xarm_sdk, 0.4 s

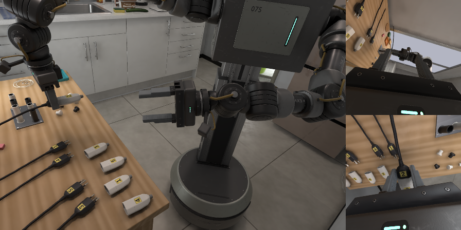R 449 -665 158, -2 5 -100, -69 -72 -2, 33. L 539 -348 259, 20 -97 -14, 5 -13 99, 63. Camera 971 -254 558, -81 -5 -58, -13 99 10
right.set_servo_cartesian([448.5, -665.0, 158.5, -179.0, 2.7, -43.6])
right.set_gripper_position(257)
left.set_servo_cartesian([539.3, -347.6, 259.4, 98.2, 1.5, 11.7])
left.set_gripper_position(490)

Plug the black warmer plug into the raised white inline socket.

right.set_servo_cartesian([424.3, -660.7, 75.1, -179.2, 2.4, -42.2])
right.set_gripper_position(2)
left.set_servo_cartesian([539.6, -347.8, 259.2, 98.2, 1.5, 11.7])
